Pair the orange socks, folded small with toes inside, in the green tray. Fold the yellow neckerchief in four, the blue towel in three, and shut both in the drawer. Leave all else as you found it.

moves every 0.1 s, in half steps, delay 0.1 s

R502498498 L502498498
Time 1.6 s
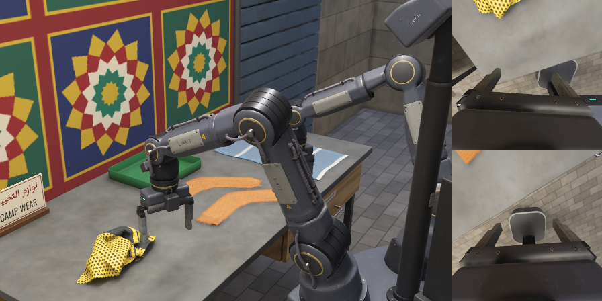C523 R549688628500600500585500553110e616594606 L464684553500600500585500553110e519590508

B503498503
B510493509
R502500502 B519486519
B529480528
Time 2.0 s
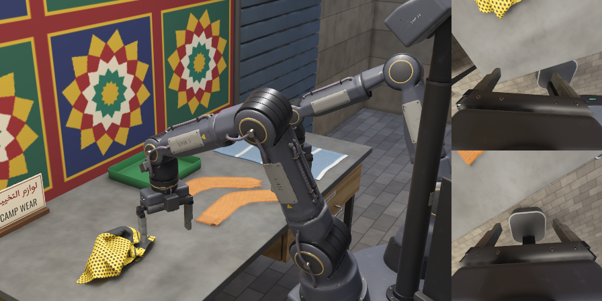C523 R546688632500600500583500556110e614594611 L463684554500600500583500556110e519590511

B538474537
B544470543
B550467548
B554465552
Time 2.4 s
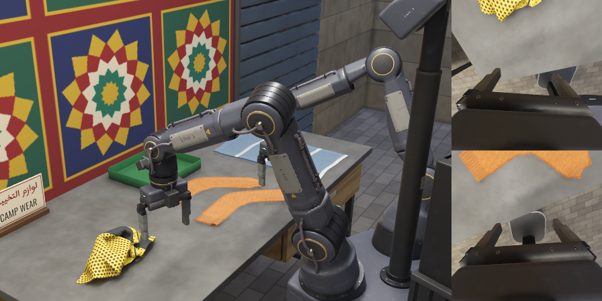C523 R533688647500600500575500566110e604594633 L462683559500600500575500566110e523590523

B557463555
B556463555
B554464553
B550467548
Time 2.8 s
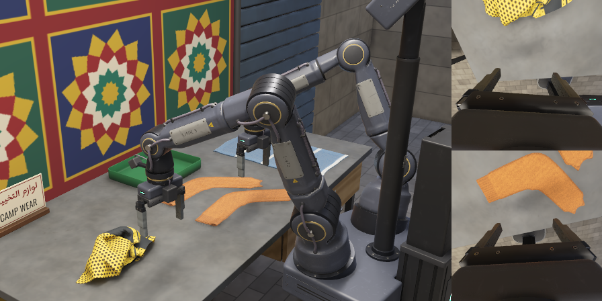C523 R517688661500600500565500576110e588594660 L459684564500600500565500576110e525590538

B545470543
B536475535
B528480528
B518488518
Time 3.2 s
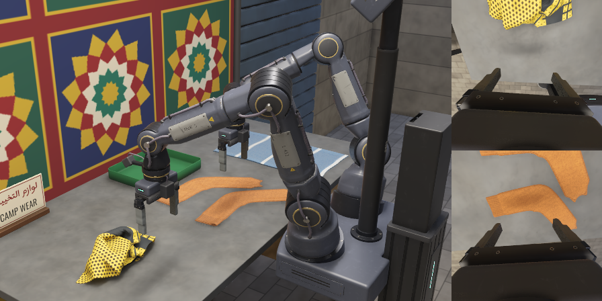C523 R504688671500600500556500583110e574594677 L457684568500600500556500583110e525590549

B509494509
hold
hold
hold
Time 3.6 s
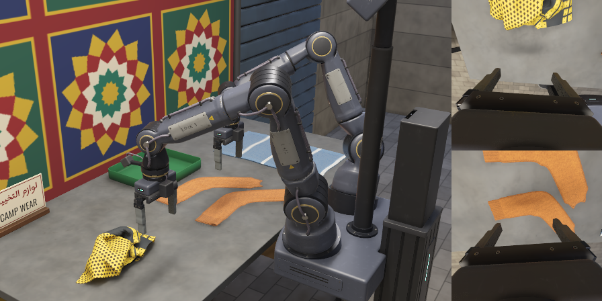C523 R502688671500600500555500584110e572594680 L457683567500600500555500584110e525590550

hold
R502500502
hold
hold
R512508516500476500494 L499510542500500500494
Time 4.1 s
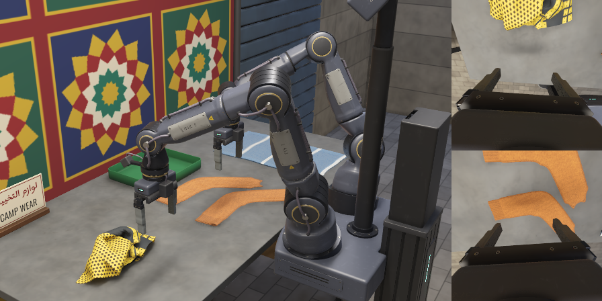C523 R502688672500600500555500584110e572594680 L456684568500600500555500584110e525590550

R521518534500452500488 L496520587500502500488
R525524545500442500500 L497526609
R528524543500440500483 L497526607500502500482
R526522539500442500500 L498526603
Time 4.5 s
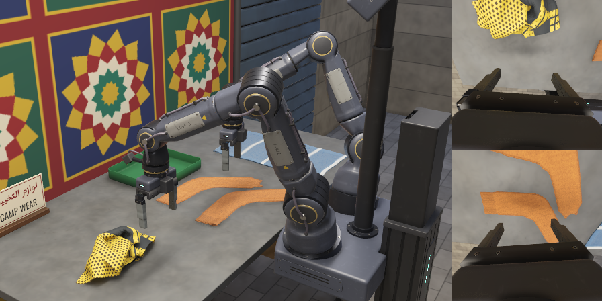C523 R506692678500600500524500597092e574595686 L455688585501600500555500583106e516592556

R526520539500442500494 L496524603500502502487
R526520539500442500500 L496524603500504502500
R526522541500442500494 L498526603502504500494
R526524541500440500500 L495526605
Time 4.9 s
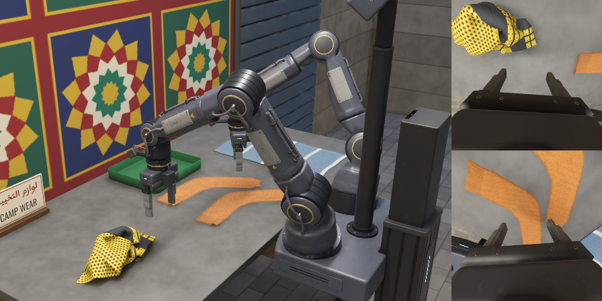C523 R511697688500600500477500597080e577596692 L454695609500600500557500582080e506597566

R526522541500440500494 L495526605500502500494
R524520538500442500500 L496524603
R524522538500442500495 L498526603502502502494
R526522541500442500500 L495526605502502502500
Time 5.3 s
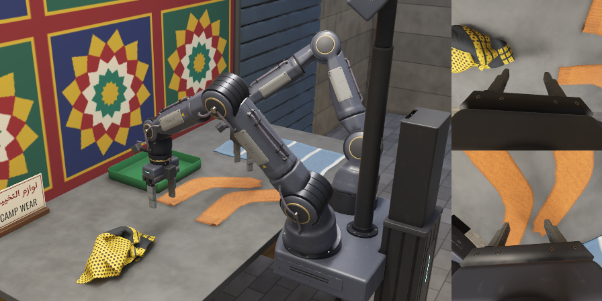C523 R516702695500600500442500581069e581598698 L453700629500600499558500581068e497603580

R526522539500442500494 L496526601500502500493
R526522541500440500500 L496526603500502500500
R524522538500442500494 L496526601502502500494
R524522538500442500500 L496526603502504500500
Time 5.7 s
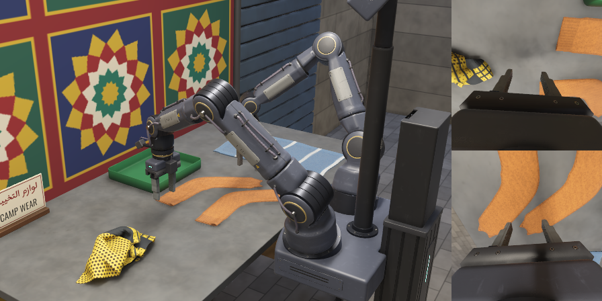C523 R521707704500600500413500550057e584601704 L451706651500600499559500581055e492613597

R524522538500442500494 L494526602502502502494
R524522538500442500500 L496524603502502502500
R525520536500444500500 L497524597
R517512521500464500500 L499514559500502500500
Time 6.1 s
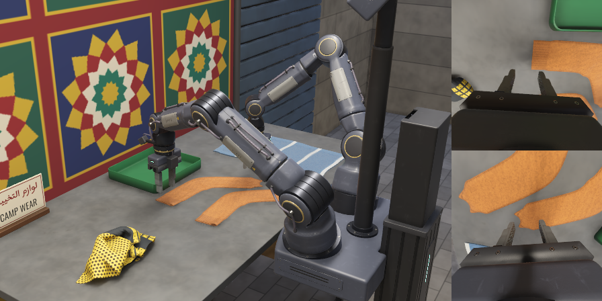C523 R526712712500600500400501510051e587604709 L450711673500600500561500579049e491626614

L499504518
R500498498
hold
hold
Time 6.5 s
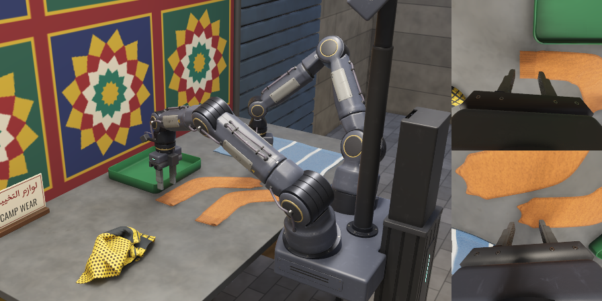C523 R527713714500600500400500499051e588605710 L450713678500600500561500579049e491629616

R500498498
R501496496
L501496496
hold
hold
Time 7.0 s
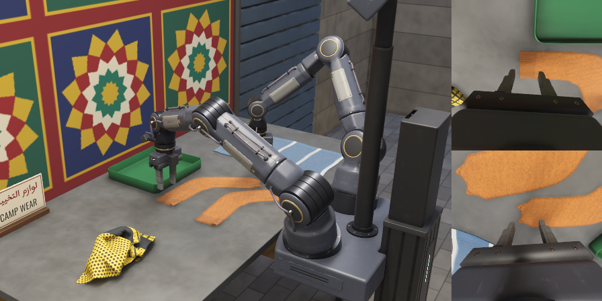C523 R527712714501600500400501499051e588604710 L450712678500600500561500579049e491628616

R502498498
hold
R501518496 L500518498
R499552494500502502500 L498554500
R499570494 L496574499
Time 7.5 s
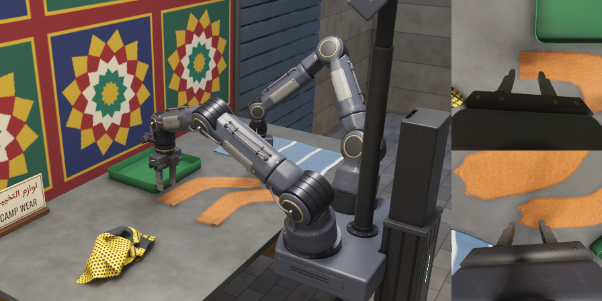C523 R527717714500600500400500500051e585606711 L449717678500600500561500579049e490631617

R501564494 L496566499502502500500
R503544496 L496546497
R503528496 L501530496
R500516498 L501522496
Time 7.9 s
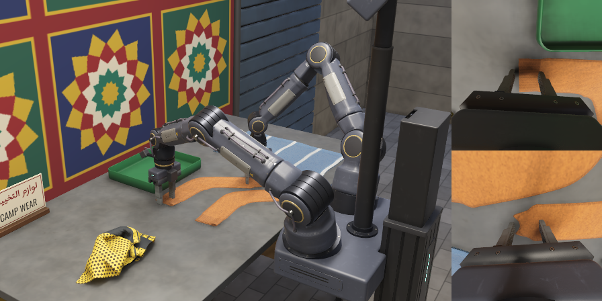C523 R527727713499600500400499500051e581611714 L449727678500600501562499578049e488636618

R502514498 L503518496
R502508498 L503512496
R502506498 L503510496
R502504498 L503508496
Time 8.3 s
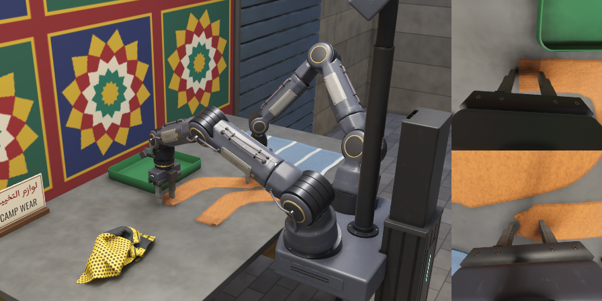C523 R527727713498600500400498500051e581611714 L449727678500600502562498578049e488636618

L503506496
R502502498 L503504496
R502502498500502498500
hold
hold
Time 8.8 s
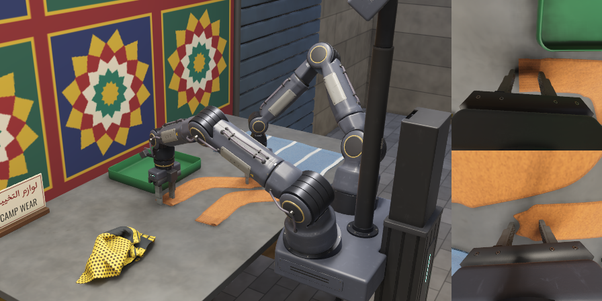C523 R527727713499600500400499501051e581611714 L449727678500600501562499578049e488636618

R498502500500500498490 L504502499498500502491
R492502499500500498477 L506502501498500502478
R488502498 L510502504
R488502498500500500463 L511502506498500500467
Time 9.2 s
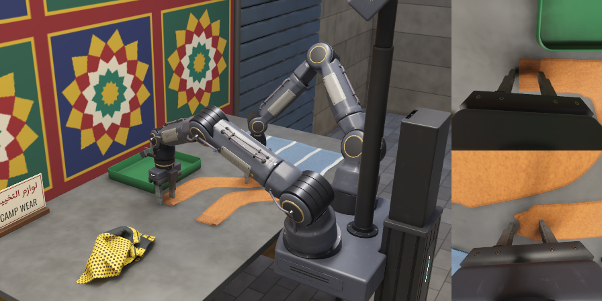C523 R525727713499600500400499501051e580611714 L450727679500600501562499578032e489636619

R488502498 L509502506
R490502498500500498490 L509504508498500500491
R490502498500500498490 L511504510500500500493
R490502500500500498493 L511504508
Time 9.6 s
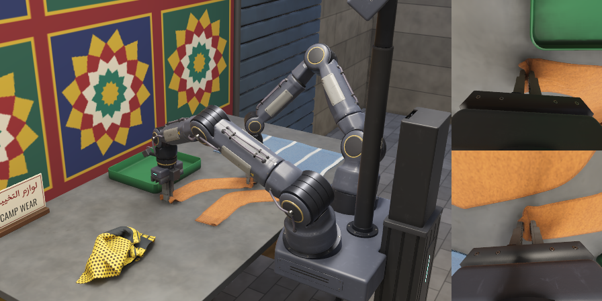C523 R523727713499600500400499500014e578612714 L451727681500600500562500578005e490636620

R492502499500500498493
L506502501
R500502498500500500495
hold
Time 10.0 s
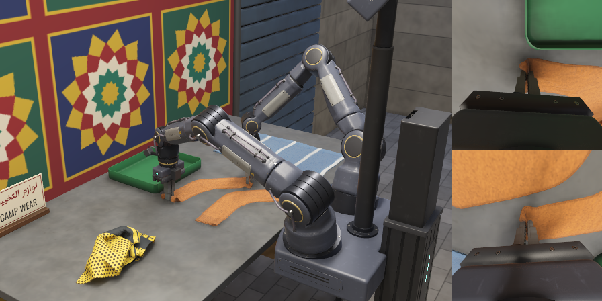C523 R521727713499600500400499500003e577613714 L452727682500600501562500579004e490636620

R502500498 L504500501
hold
hold
hold
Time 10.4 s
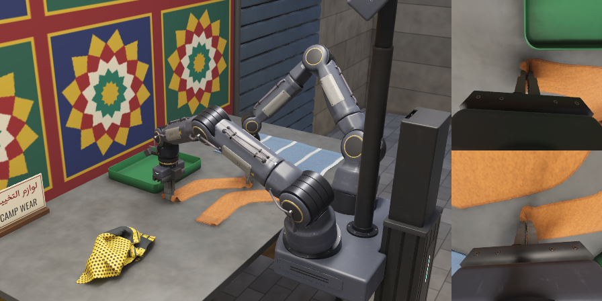C523 R521727713499600500400499500003e577612714 L452727682500600501562500578004e490636621

R511472492 L514472488
R523444483 L526444476
R535440473500498500500 L540438464500496500500
R544456465500496500500 L550456451500494500500
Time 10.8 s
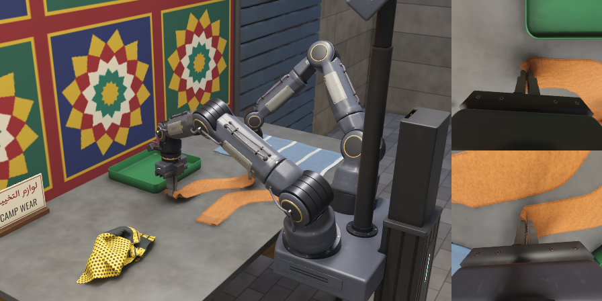C523 R525718711499600500400499500003e583606710 L456718678500600501561500579004e492626616

R555478458500492500500 L562478441500492500500
R562492453498490500500 L573490435500490500500
R567498448498488500500 L580498428500490500500
R567500448500488498500 L578500427498490500500
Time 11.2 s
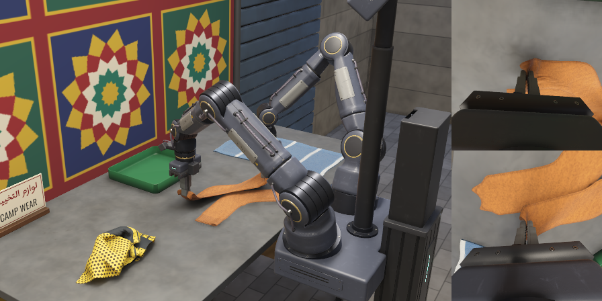C523 R538716701499600500400499493003e592600706 L471716665499600501556500583004e498611606

R562504453500490498500 L571506434498490500500
R555512460500492500500 L562514441500492498500
R544526468 L548526455500494498500
R532536479500498500510 L532534467498498500507
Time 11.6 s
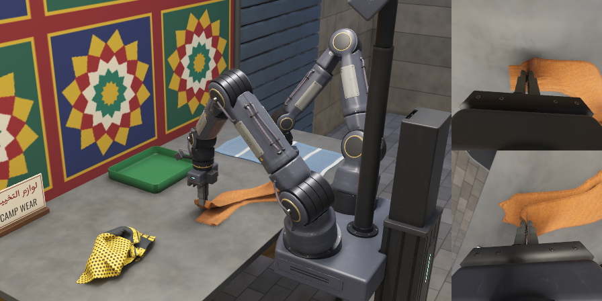C523 R550720692499600500401499487003e595597703 L485720652500600501550500586004e503604601

R524530488500500500509 L516528476498500500500
R519516493500500500525 L507516481500500500524
R517504497 L501506484
R514500498500500500532 L496500485500500500532
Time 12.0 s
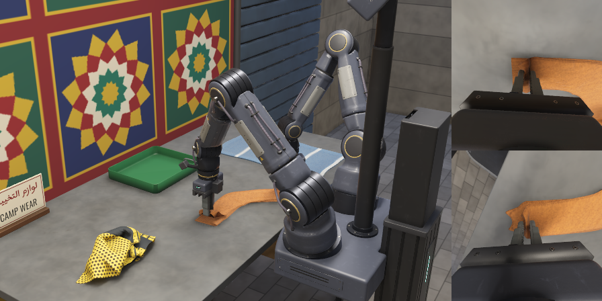C523 R553723691499600500401499487012e594598703 L486723649499600500551500586027e503604601

R514498500500500500500 L494496487
R514494500500500500522 L494492487500500500507
R514472498 L494474485
R513452496500500500504 L494454477
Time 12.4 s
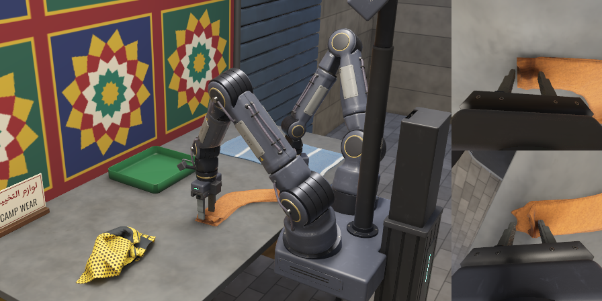C523 R556721691499600500401499487048e598596702 L484721646500600500551500586048e503603598

R509452493500500502500 L483448455
R503464494499500504504 L466456432
R496472497499500506500 L454464418
R496476497499500506504 L451468413
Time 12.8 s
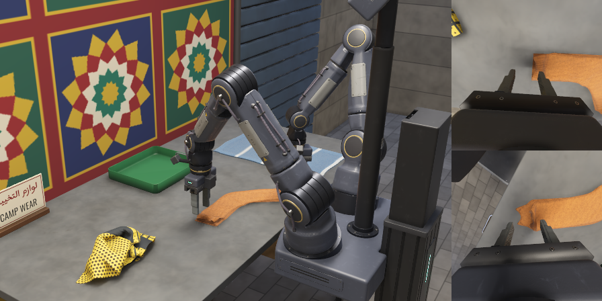C523 R557712691496600499401496487060e607592696 L477710631500600500551500586048e506598584

R496476497499502506500 L451468411
R496476497499502506500 L454470418
L472480447
hold
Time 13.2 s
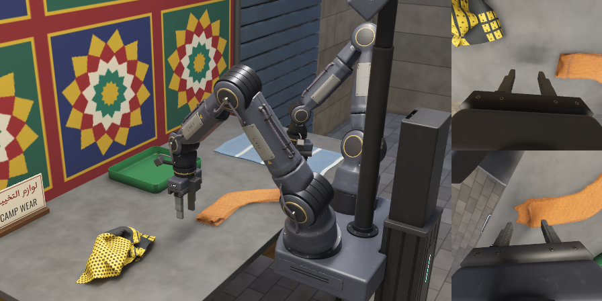C523 R556708690493600499401493488060e612591692 L469706618500600501551500586048e508595573

R502500500 L500500500
hold
hold
hold
hold
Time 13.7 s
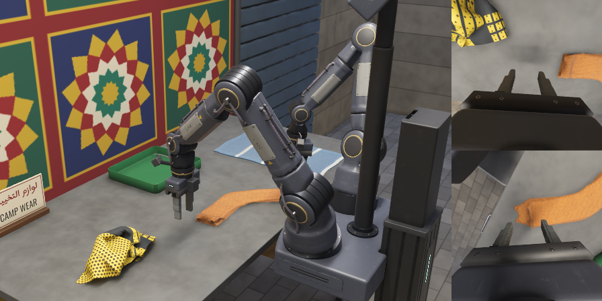C523 R556708691493600499401493488060e612591692 L469706618500600500551500586048e508595573

R502500500 L502498500
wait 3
R498534500502498500505
R494566499502498500509
R492576497
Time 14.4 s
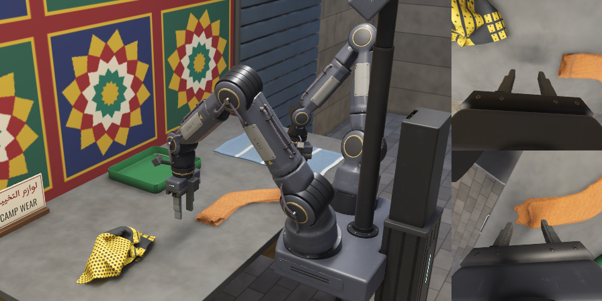C523 R555717691493600499401493487060e605593698 L469706618500600500551500586048e508595573

R494566497
R496548497
R500530500
R502514500
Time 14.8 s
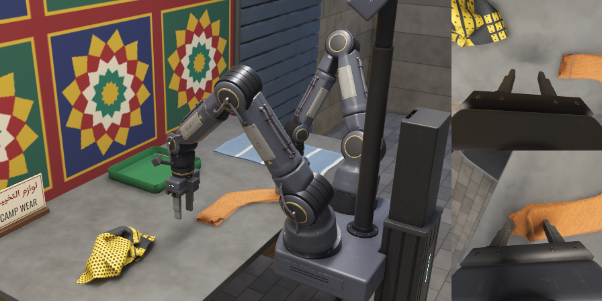C523 R554726691493600499401493488069e592598704 L469706618500600500551500586048e508595573

hold
hold
R496504499500500502487
R490504498500500502468
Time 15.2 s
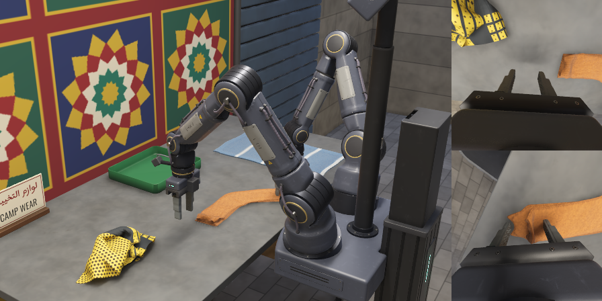C523 R554727691494600500401494487069e592599704 L469706618500600500551500586048e508595573

R482504497
R476504496499500504460
R470504495499500506460
R472504496499500504460
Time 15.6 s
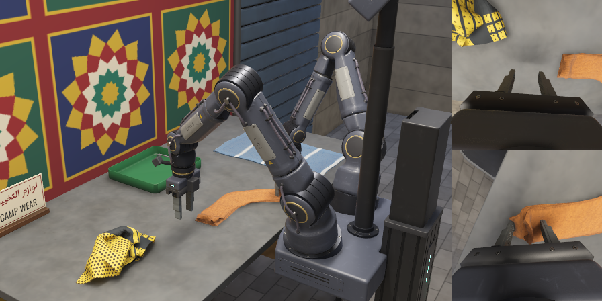C523 R550727690493600499401493487034e590599704 L469706618500600500551500586048e507595573

R478506497500500502460
R482506497
R490506498
hold
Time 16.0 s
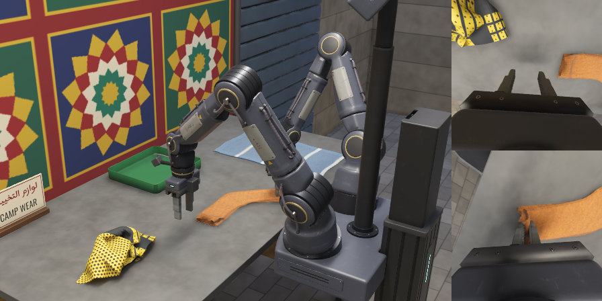C523 R546726689492600499401492487004e587600705 L469706618500600500551500586048e507595573

hold
hold
R502506500
R502504500
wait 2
R490470496501496494500
R479436493502490490500
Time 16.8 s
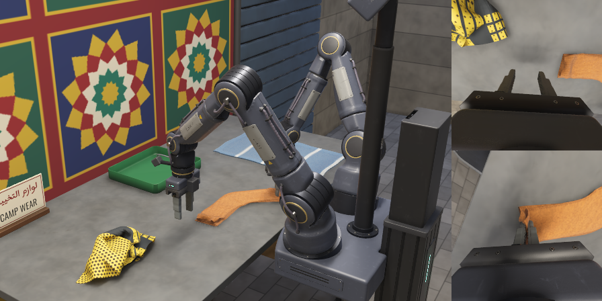C523 R546725689494600500401494486004e588600704 L469706618500600500551500586048e508595573

R466420486502484490500
R458426481501480494500
R447436479501472496500
R437446476501466496500
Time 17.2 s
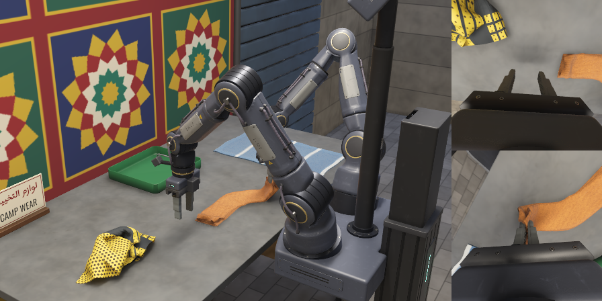C523 R535708685499600500405500468004e592597701 L469706618500600500551500586048e508595573

R431462475503464496500
R433478475503466494500
R433498475507466493500
R437516478510466489500
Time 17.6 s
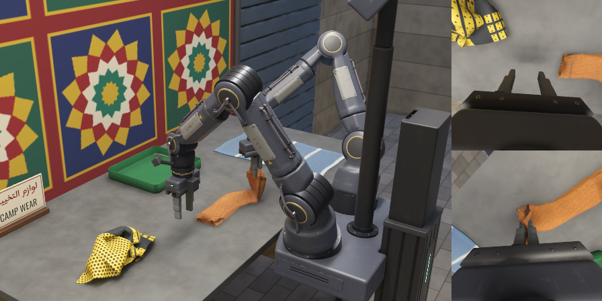C523 R522704681503600503414504448004e580601702 L469706618500600500551500586048e508595573

R440530480512468486500
R440538482514470486500
R448542484512474488500
R454544485510476487500
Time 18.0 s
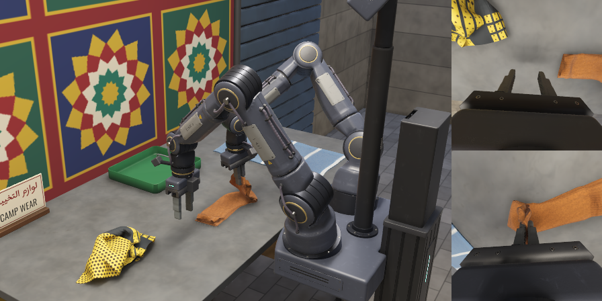C523 R509712677512598514429518432004e560611699 L469706618500600500551500586048e508595573

R465546488508480489500
R471544491507484493510
R483526491505492497508
R489508490502498500520
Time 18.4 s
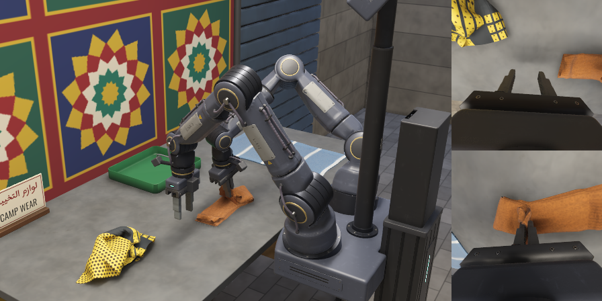C523 R503720675516597520438526426004e549619694 L469706618500600500551500586048e508595573

R494500489500500500500
R492498489500500500522
R490498484
R487498482
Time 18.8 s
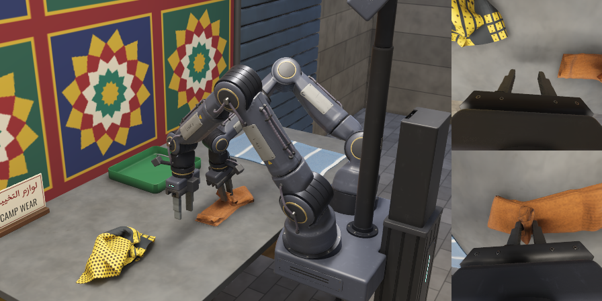C523 R500720672517597520438526426034e547620692 L469706618500600500551500586048e508595573

R478494470
R471486463
R475460468 L504500501
R486438484498500502500 L505500505
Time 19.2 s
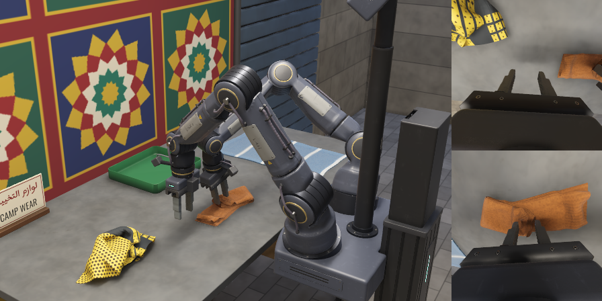C523 R495717666517596520438526426034e544620688 L469706618500600500551500586048e508595573

R510438516495504505500 L514500516
R531454545495508507500 L521500532502500498500
R548472568492510509500 L529502545
R558480580490512511500 L532504552504498499503
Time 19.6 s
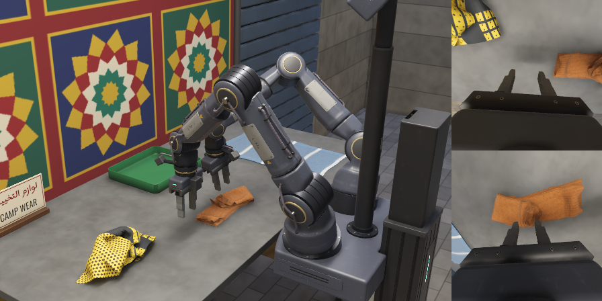C523 R500706673513598516433520428034e555612694 L473706624501600501550499586048e507596576

R561484587488512510500 L536504554504498499500e490508523
R561484589488512510500 L536504554505500497504
R559486586490512511500 L536504554505500497500
R559486584490514511500 L536504554504498499500
